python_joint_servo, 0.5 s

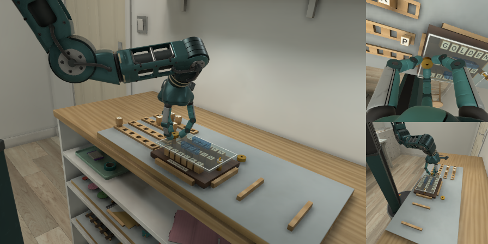R joints 67 19 82 40 -109 84, 295 -331 85, 0 -1 -100, -77 -64 1, 25, tips 0 -20 153, 18 10 153, -18 10 153. Torso joints 829. Base. Camera -396 -437 402, 92 11 -37, 14 -99 6
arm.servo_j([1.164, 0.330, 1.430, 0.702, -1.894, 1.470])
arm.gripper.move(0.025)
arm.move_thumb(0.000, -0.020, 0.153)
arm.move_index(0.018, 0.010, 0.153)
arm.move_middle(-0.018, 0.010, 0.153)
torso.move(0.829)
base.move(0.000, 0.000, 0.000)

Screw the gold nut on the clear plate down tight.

arm.servo_j([1.166, 0.230, 1.577, 0.673, -1.621, 1.880])
arm.gripper.move(0.007)
arm.move_thumb(0.000, -0.014, 0.149)
arm.move_index(0.009, 0.006, 0.148)
arm.move_middle(-0.008, 0.005, 0.148)
